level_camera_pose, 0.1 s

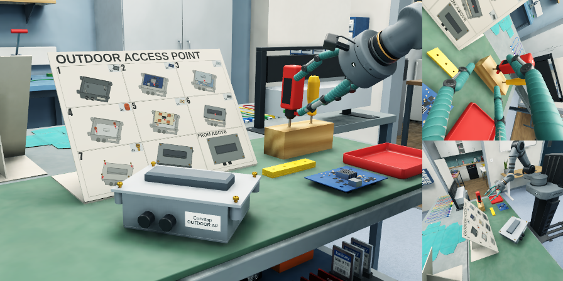R 223 137 994, -50 53 69, -46 -83 31, 86. Camera 314, 0 24 97, 100 -1 0
R556534498450553569454417531086

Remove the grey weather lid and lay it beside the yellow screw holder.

R553535495453562563458422545086
